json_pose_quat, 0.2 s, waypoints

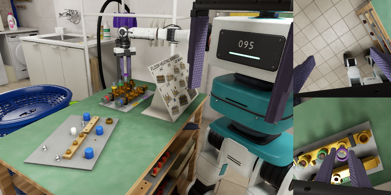R 149 -772 935, 0 0 -100, -100 8 0, 29. L 474 183 1207, 0 0 -100, 0 -100 0, 128. Base. Camera 737 354 1328, -51 -76 -41, -83 55 1
{"right": {"position": [0.149, -0.772, 0.935], "rotation": [0.000, -0.680, 0.733, -0.001], "gripper": 0.029}, "left": {"position": [0.474, 0.183, 1.207], "rotation": [0.000, 1.000, 0.000, 0.001], "gripper": 0.128}, "base": [0.000, 0.000, 0.000]}

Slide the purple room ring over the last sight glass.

{"right": {"position": [0.150, -0.773, 0.928], "gripper": 0.024}}
